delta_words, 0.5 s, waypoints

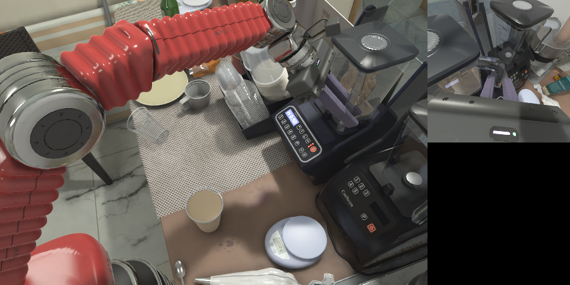R 254 513 423, 67 68 -30, -45 4 -89, 20. Camera 1545, -7 81 59, 100 8 0

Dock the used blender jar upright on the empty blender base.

R left 1 away 1 tipaway 1 tipright 1 close 19
